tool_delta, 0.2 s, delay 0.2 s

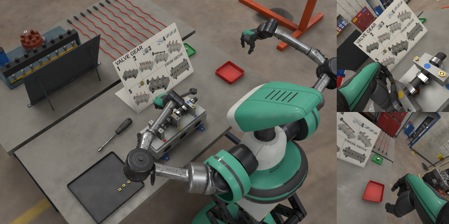R 363 1152 1265, 1 100 0, -43 1 90, 22, tips 15 21 124, 16 72 125, 6 44 74, -10 40 66, -21 39 60. L -30 1251 961, 1 100 -1, 50 -1 -87, 0, tips 18 -35 106, 19 -56 108, 7 -45 63, -10 -42 56, -22 -42 51. Base. Camera 1404, -1 80 61, 100 2 0

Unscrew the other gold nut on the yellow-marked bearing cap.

R499500500500500500500t500500500i500500500m500500500r500500500l500500500 L502502499502500396501t501493497i501507496m500500500r500500500l500500500 B500500500
